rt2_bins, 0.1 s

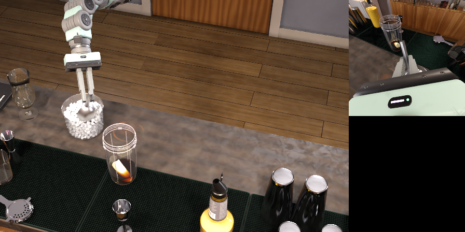R 736 -157 174, 73 35 -58, 53 -83 16, 14. Base. Camera 1928 437 1361, -69 -18 -70, -24 97 -1

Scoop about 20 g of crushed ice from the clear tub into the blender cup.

0 127 127 126 122 133 128 255 128 128 128
